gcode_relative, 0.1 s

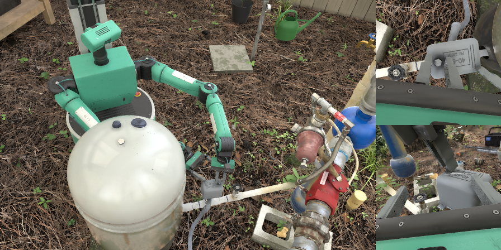R 748 347 399, 87 48 -7, 49 -87 2, 110. L 825 364 413, 35 -22 -91, -53 -85 0, 22. Camera 1463 -148 1731, -59 29 -75, 40 91 4

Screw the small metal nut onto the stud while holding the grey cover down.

T2 G91 G1 X0.3 Y0.0 Z-0.7 A1.6 B2.6 C0.1 S22.0
